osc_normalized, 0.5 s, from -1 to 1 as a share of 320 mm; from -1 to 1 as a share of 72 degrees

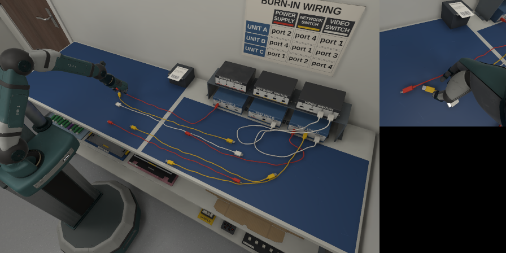R 39 580 917, -54 8 -84, 74 52 -43, 18, tips 15 24 125, 15 71 126, 7 44 74. Base. Camera 975 -39 1819, -38 49 -78, 86 50 -10

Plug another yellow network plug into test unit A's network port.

[0.054, -0.105, -0.048, 0.511, 0.018, -0.070, 0.62, 0.000, 0.000, 0.000, 0.000, 0.000, 0.000, 0.000, 0.000, 0.000, 0.000, 0.000, 0.000]
